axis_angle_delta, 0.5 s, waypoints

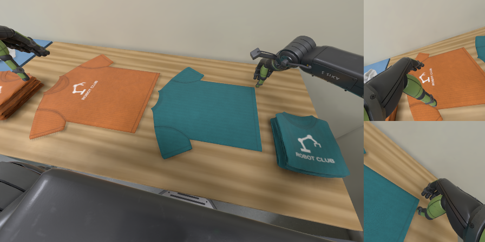R 645 -193 64, 0 -1 -100, 100 5 0, 34, tips 15 23 124, 21 72 125, 4 71 126, -12 72 122, -27 74 109. L 361 538 225, 10 -27 -96, -97 -25 -3, 96, tips 15 12 123, 21 -106 124, 4 -106 125, -13 -107 122, -28 -104 102. Base. Head 13 57. Camera 90 18 492, 53 12 -84, 23 -97 0

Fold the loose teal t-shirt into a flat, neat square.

right position: 0.0 0.0 0.0; gripper: 3.3; thumb: 0.0 0.0 0.0; index: 0.0 0.0 0.0; middle: 0.0 -0.1 -0.1; ring: 0.0 0.0 0.0; little: 0.0 0.1 0.0
left position: 8.3 -3.7 -7.6; rotation: -0.96 -0.19 0.18 13.5
